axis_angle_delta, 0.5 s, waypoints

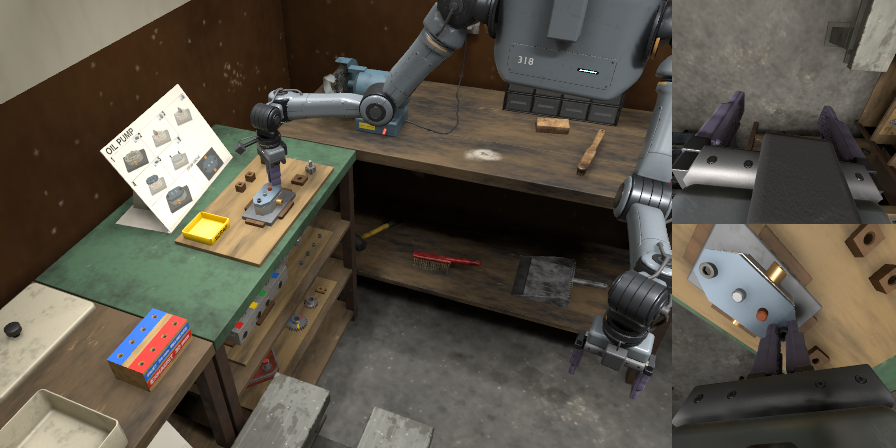R 265 -707 88, 0 0 -100, -47 -88 0, 12. L 579 276 162, 0 0 -100, 0 -100 0, 94. Base. Camera 1337 219 1044, -65 -43 -63, -52 85 -5

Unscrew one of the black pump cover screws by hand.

right position: 0.0 0.1 0.0; rotation: 0.00 0.00 1.00 18.3; gripper: 2.7
left position: 0.0 0.0 0.0
base: 0.0 0.0 0.0
